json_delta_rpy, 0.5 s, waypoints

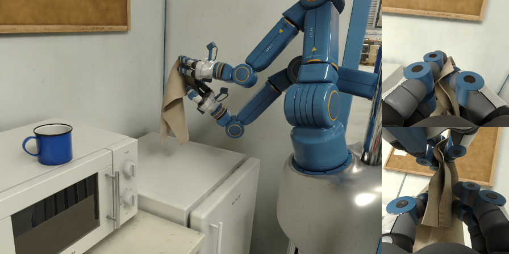R 452 378 1183, 24 73 64, 86 -47 21, 16, tips 0 -20 115, 15 19 117, -15 19 117. L 443 406 1265, 69 72 7, 71 -69 14, 0, tips 0 5 116, 19 -7 119, -17 -10 120. Camera -715 722 1426, 91 -27 -31, -27 -96 5

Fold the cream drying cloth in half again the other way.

{"right": {"thumb": {"thumb_x": 0.0, "thumb_y": -0.3, "thumb_z": 0.1}, "index": {"index_x": 0.0, "index_y": -0.5, "index_z": -0.6}, "middle": {"middle_x": 0.0, "middle_y": -0.2, "middle_z": 0.0}}, "left": {"position": {"x": 0.0, "y": 0.0, "z": 0.1}, "thumb": {"thumb_x": 0.0, "thumb_y": -16.1, "thumb_z": -12.5}, "index": {"index_x": -4.4, "index_y": 13.0, "index_z": -7.7}, "middle": {"middle_x": 1.6, "middle_y": 17.2, "middle_z": -10.1}}}
